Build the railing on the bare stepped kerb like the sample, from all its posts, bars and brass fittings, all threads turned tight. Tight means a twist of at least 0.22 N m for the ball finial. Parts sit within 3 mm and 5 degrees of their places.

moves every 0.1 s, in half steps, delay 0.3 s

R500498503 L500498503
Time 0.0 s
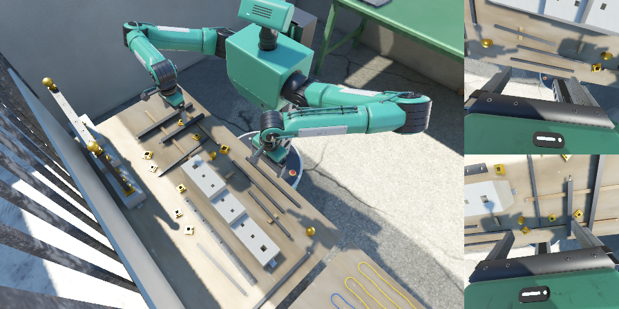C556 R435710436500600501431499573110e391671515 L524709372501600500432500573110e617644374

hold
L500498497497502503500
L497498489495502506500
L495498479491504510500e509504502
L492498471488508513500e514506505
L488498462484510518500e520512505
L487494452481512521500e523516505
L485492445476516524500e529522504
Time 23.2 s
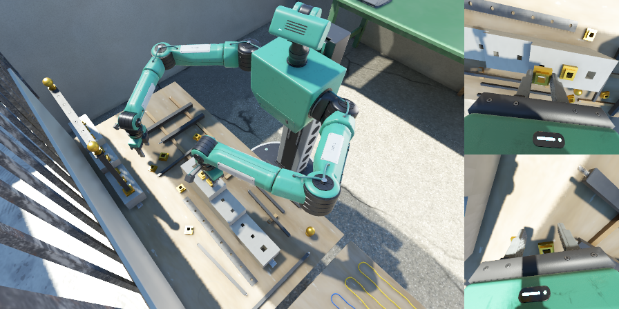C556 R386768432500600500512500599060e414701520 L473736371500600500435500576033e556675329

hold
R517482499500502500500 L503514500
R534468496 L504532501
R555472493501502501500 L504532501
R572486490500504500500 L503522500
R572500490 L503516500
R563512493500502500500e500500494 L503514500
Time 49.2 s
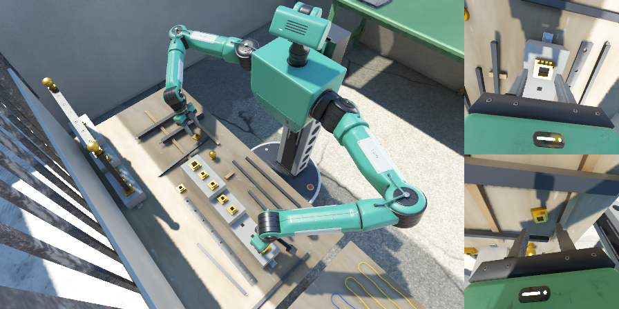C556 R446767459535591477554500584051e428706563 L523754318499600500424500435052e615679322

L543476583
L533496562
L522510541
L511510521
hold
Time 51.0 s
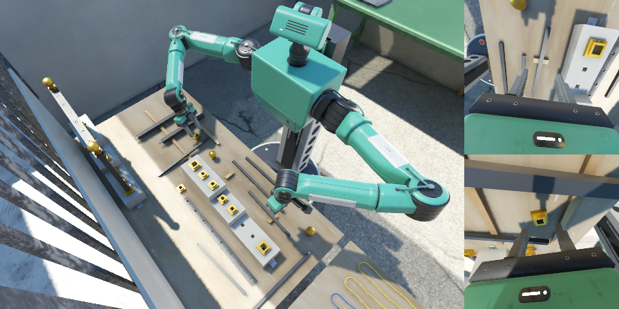C556 R446771459536591478553500585051e428707563 L536745344500600501419500441052e627678325

R503504503500500500460 L503498500500554500500e497494500
R501498501500500500460 L501498501500554500500
R501498501500500500460 L501498501499554501500
L501500501500554500500
L501498501500554500500
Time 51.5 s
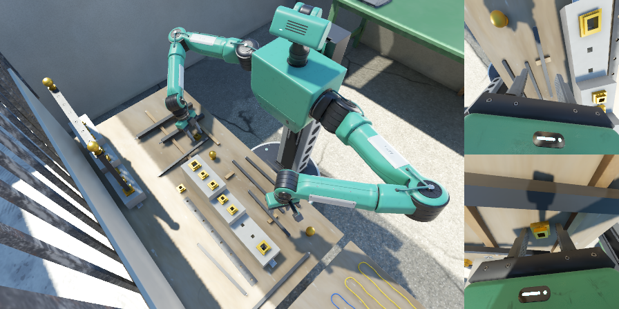C556 R446777459536591478553500585051e427709562 L536745344500600501401500489052e627678325

L501498501500554500500
R501494501500500500460 L503498503500554500500e497496500
R501474501500500500490 L503498503500554500500
R501454499499500501490 L501498501500550500500
R511444485500502500490 L503498500500544500500
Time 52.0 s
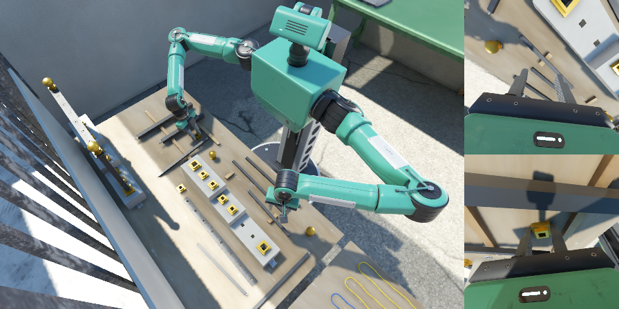C556 R446777459536591478553500585033e427709561 L536745344500600501406500535052e627680325

R523442466500504500500 L501498501500538500500
R537438445500506500500 L501500501500530500500
R551438430500506500500 L501500501500522500500
R563444419500508500500e462494411
R572450412500510500500e462492390 L501498501499504501500
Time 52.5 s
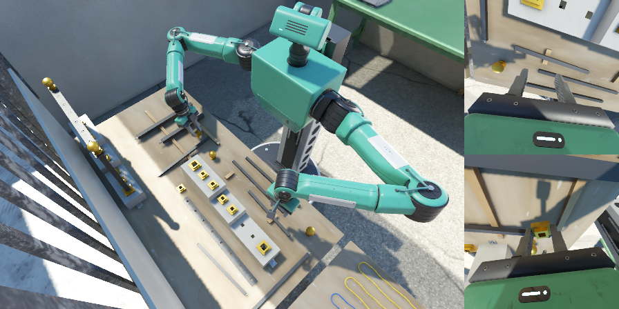C556 R449765454535591477554500584033e426707560 L536745345500600501429499571052e627680325

R575458412500512500500e468494384
R579464410500512500500e475492374 L501498501500500500500
R581470409497512500500
R582474407497512500500 L501498501
R582476407499512499500
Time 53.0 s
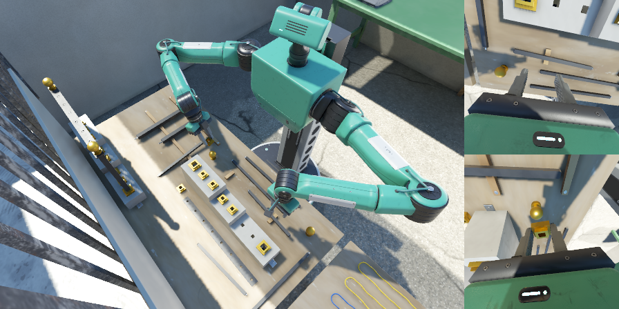C556 R469751428532591475563500578033e415705526 L536745344500600500435500576052e627680325

R579480407499512499500
R574482405499512499500e524486370
R570482399499510499500
R562484397499510501500
R552488396499510501500
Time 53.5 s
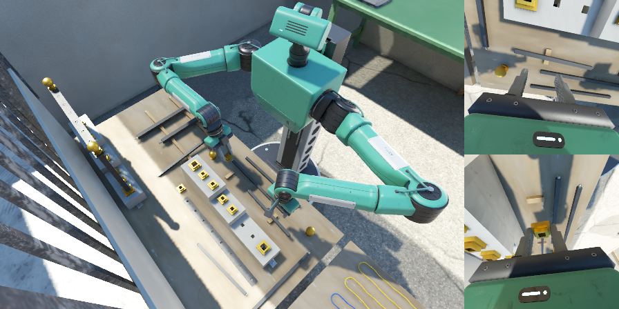C556 R491745401529591471571500570033e417702488 L536745344500600500435500576052e627680325

R541488396
R527490400
R510492400499502499500
R497496400
R490506396
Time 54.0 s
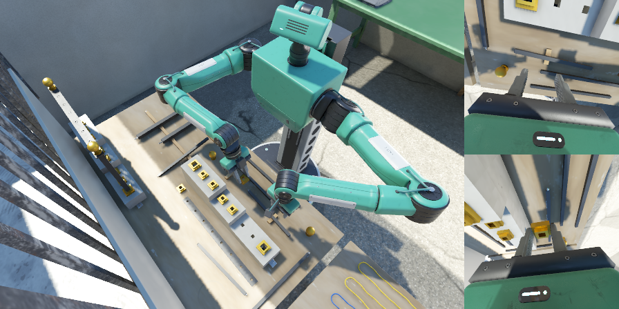C556 R504742374527591469575500566033e427700463 L537745344500600501435500576052e627679324

R484516396
R483530412
R484542434
R487548461
R489542485
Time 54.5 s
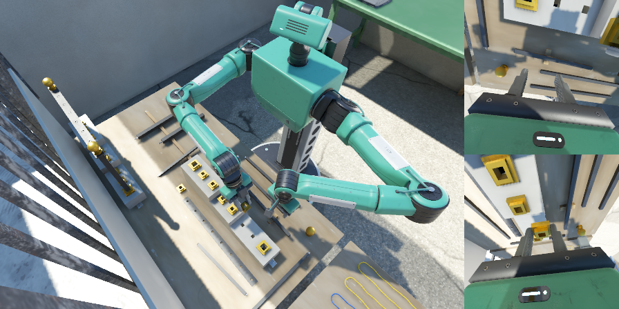C556 R503744345528591469576499566033e441701444 L537745344500600501435500576052e627679324

R493524496
R496508502
hold
hold
hold
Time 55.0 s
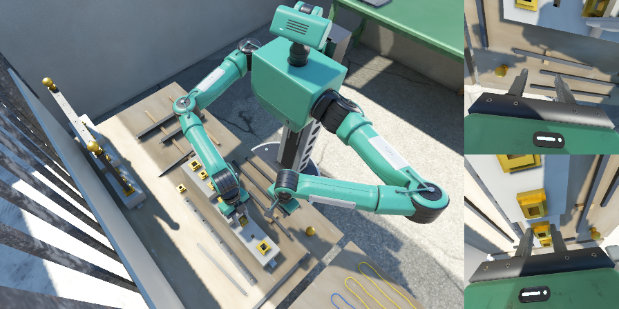C556 R501754337528591469576499565033e447706439 L536745344500600501435500576052e627679324

hold
R499496504
R497496506
hold
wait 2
R500514503
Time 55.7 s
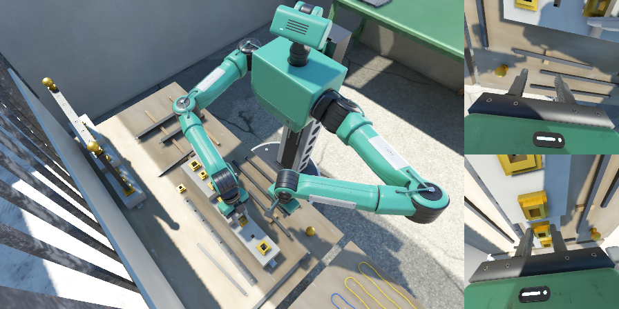C556 R501754338528591469576499565033e447707439 L537745344500600501435499576052e627679324

R500530503
R500530503
R500522503499500501500
R500516503
R502512504
R500506503
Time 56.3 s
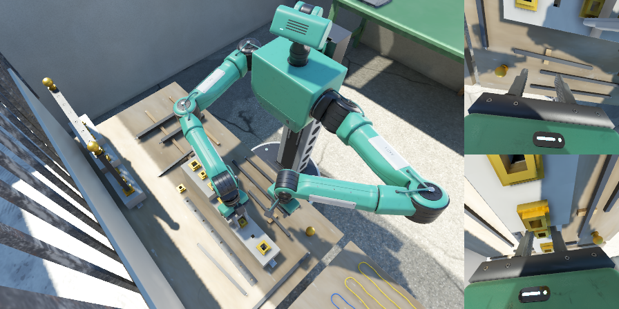C556 R501760338528591469576499565033e447710439 L537745344500600501435500576052e627679324

R500502503499500499510
hold
hold
hold
R500494503
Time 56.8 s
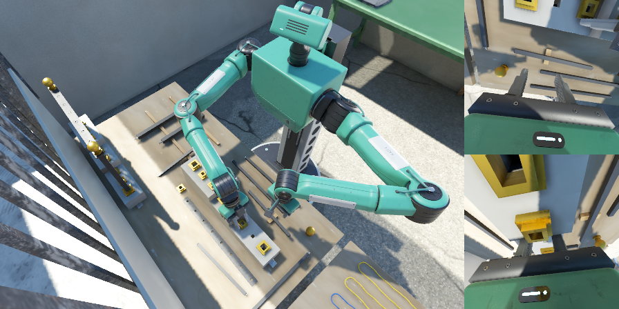C556 R501763338527591468576500565034e447711439 L537745344500600501435499576052e627679324

R500472503
R503448506
R511434518
R517432537499500499500
R512434567497502497500
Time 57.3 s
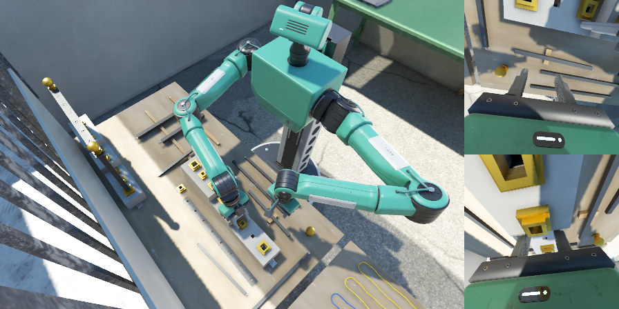C556 R501759338528591468576500565043e447710439 L537745344500600501435499576052e627679324

R500442592497502497497
R485452603496502496500
R475466604496502496500
R462476609496502496500
R450482614496502496500e436498612 L497494503
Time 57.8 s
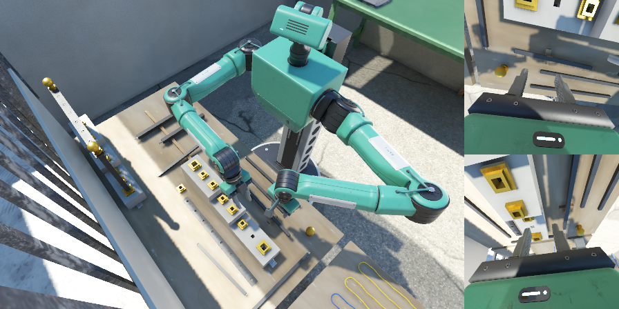C556 R502741357529589464577501564040e434701452 L537745344500600501435499576052e627679324

R441490614497502494500 L480478507501500499500
R437494613497502494500 L459460512503500497500e447466492
R431498613496504496500 L429454516503500494500e413448488
R429502611494504495500 L405460521504500493500e383450488
R431506608497502494500 L391464525504502493500e370458495
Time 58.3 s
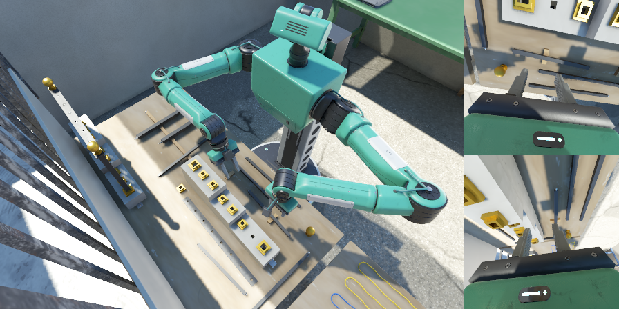C556 R491737384531586460578501562040e421701476 L534743345500600502435499576052e625679324

R435508603497502494500 L388468525507502493500e367464503
R444512597497502497500 L385472528507502493500e362472512
R456516581499500499500 L385476528507502493500e366482519
R470522559499500499500 L384482529508502491500e365492526
R485524537 L387488532508500491500e368500534
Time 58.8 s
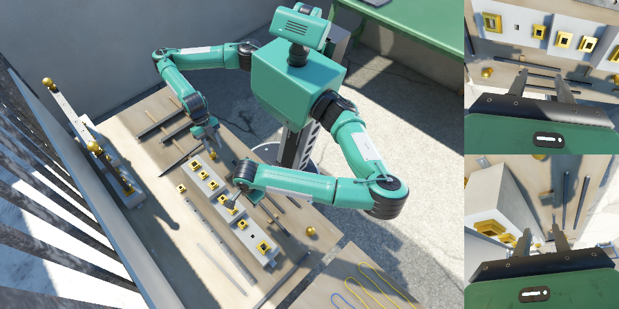C556 R471739415533583454580501560040e414705523 L503732351509599507436501577052e587665324

R495516520 L387496535508502491500e369510543
R502504507500500500500 L391504539508502491500e373518550
L397512544507502493500
L402520548507502493500
L410530551507500493500
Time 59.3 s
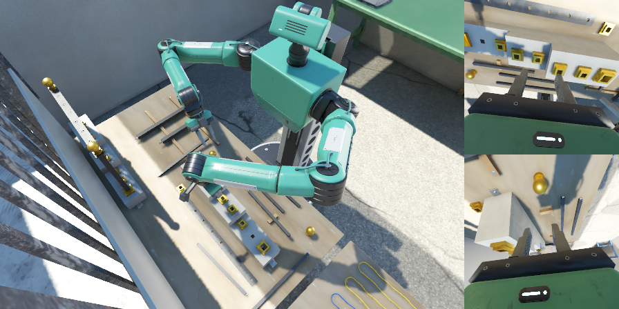C556 R467743425533582454580501560040e417707536 L473729359518597514437501578052e558664331

L420542552507500493500
L425554553505502494500
L432564551505502494500e412562579
L441576547505500494500e421568580
L453582536504500496500e434574575
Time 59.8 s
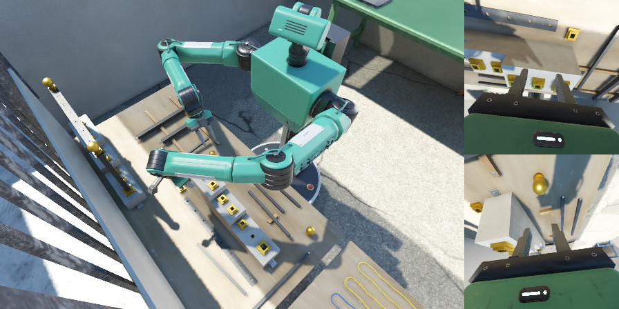C556 R467743425533582454580501559040e417707536 L447738374527594520438500579052e527674348

L470584524504502496500e449574567
L482580514503502497500
L495566506501500499500
L501548501501500499500
L503524500
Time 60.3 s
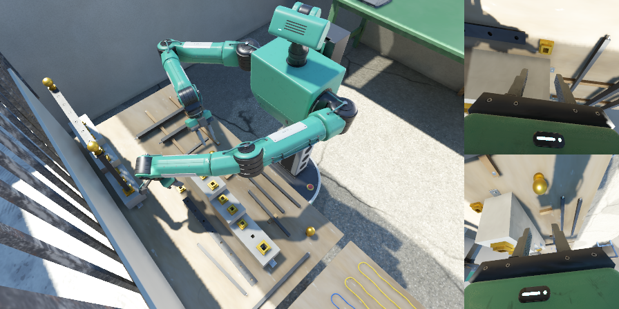C556 R467743425533582454580501559040e417707536 L433761385533591525439500579052e507695371

hold
hold
hold
hold
hold
R504500496 L507496498
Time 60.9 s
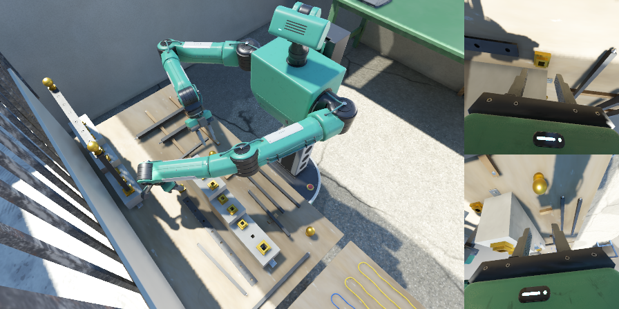C556 R467743425534582454580501559040e417707536 L432768385534591526439500580052e506700374

L508496497
R506498497 L506498497
hold
hold
L504520501500498500500
L503540500500496500500
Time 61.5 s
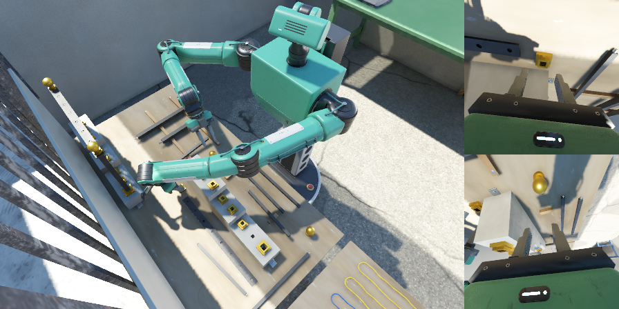C556 R467743424534582454580501559040e417707535 L432768384534591526439500579052e506700373

L504546498
L506536500
L504520501
L504504501499500501460
L504498501499500501460
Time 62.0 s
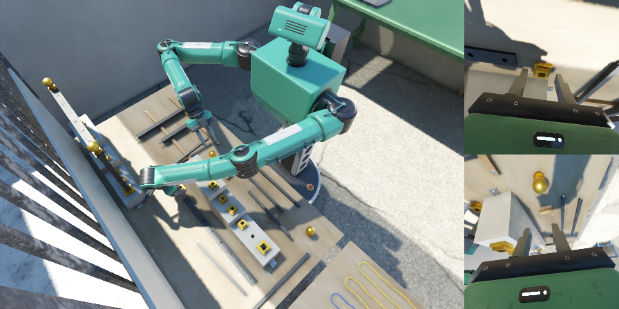C556 R467743424534582454580501559040e417707535 L432777384533590526438500578052e505706375

L504498498500500500460
L504498501500500500490
L504494501500500500490
L506470500500500500490
L508446497
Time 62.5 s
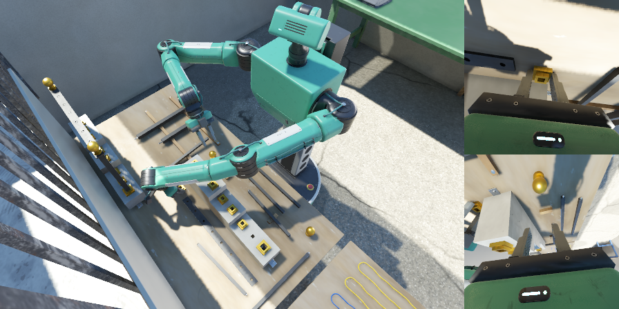C556 R467743424534582454580501559040e417707535 L432778384533591526438500578033e505707376

L523434478
L541434459
L561436436501498501500
L574442422e564448412
L581448411
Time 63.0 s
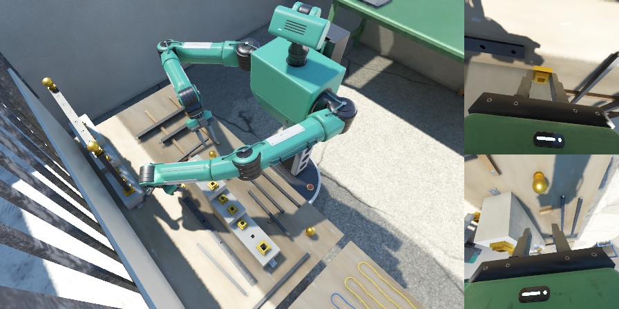C556 R467743424534582454580501559040e417707535 L436766380533591525438501578033e510697365

L582452410501498499500
L585456413
L587456414e578468441
L590460417e580470448
L594462421e583476451
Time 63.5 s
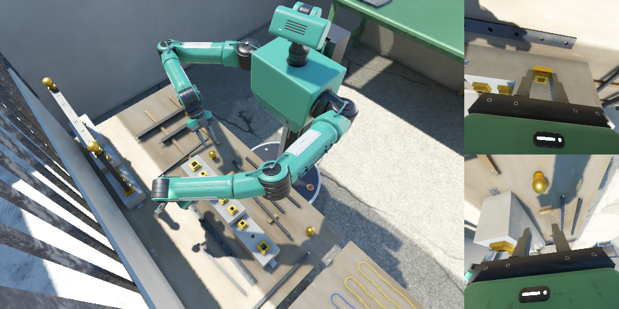C556 R467743424534582454580501559040e417707536 L457752357532591527437500577033e532685342

L601466427500498500500e593480452
L605470436e596482457
L609476446e596488463
L611484455e596492469
L599498466500498497500e585498478
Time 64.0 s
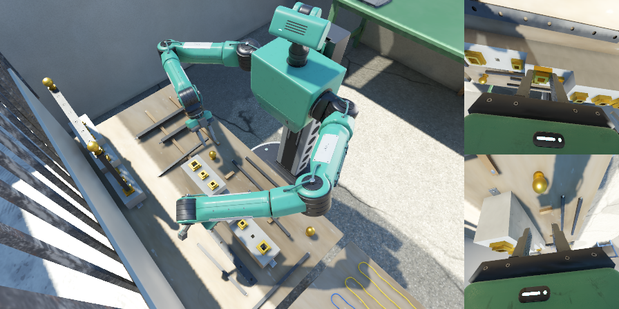C556 R467743424534582454580501559040e417707536 L480744337532591527436499577033e552678330

L582512475e571506484
L564534480e552516488
L546548485500500500500e534524490
L528550493e514522494
L514544499
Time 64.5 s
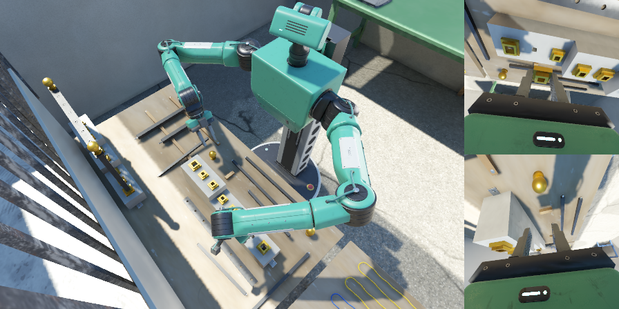C556 R467743424533582454580501559040e417707536 L508745326532591527435500576033e581677321

L504524501
hold
hold
hold
hold
